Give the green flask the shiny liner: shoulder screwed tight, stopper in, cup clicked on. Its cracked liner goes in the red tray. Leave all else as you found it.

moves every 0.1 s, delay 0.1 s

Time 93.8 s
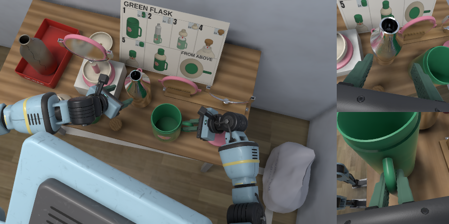C573 R516794325428568514519500598014e559753241 L461756342541576550577500437067e362714300

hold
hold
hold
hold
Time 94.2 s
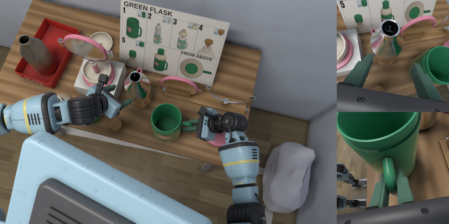C573 R516794325428568514519500598014e559753241 L461756342541576550577500437067e362714300

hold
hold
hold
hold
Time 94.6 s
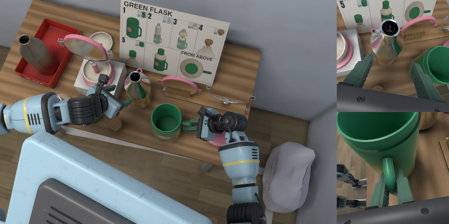C573 R516794325428568514519500598014e559753241 L461756342541576550577500437067e362714300

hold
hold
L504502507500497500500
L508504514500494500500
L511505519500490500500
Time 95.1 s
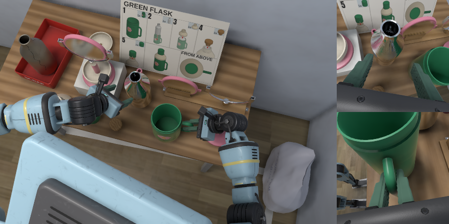C573 R516794325428568514519500598014e559753241 L462757344540576551579500439067e365715302

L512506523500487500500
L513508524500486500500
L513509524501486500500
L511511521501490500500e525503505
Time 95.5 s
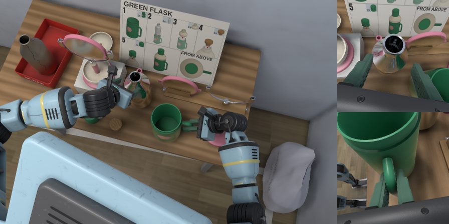C573 R516794325428568514519500598014e559753241 L467760354529577557589499455067e378718305

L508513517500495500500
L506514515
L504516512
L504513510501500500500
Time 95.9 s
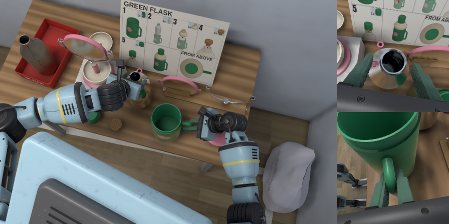C573 R516794325428568514519500598014e558753241 L471766362525577559592499462067e384720305

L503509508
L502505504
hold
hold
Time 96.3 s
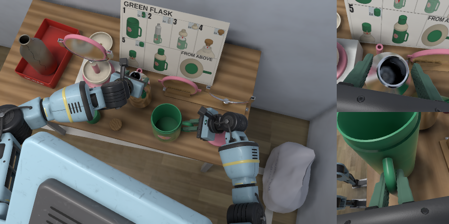C573 R516794325428568514519500598014e558753241 L472770364525576559592500462067e386721305

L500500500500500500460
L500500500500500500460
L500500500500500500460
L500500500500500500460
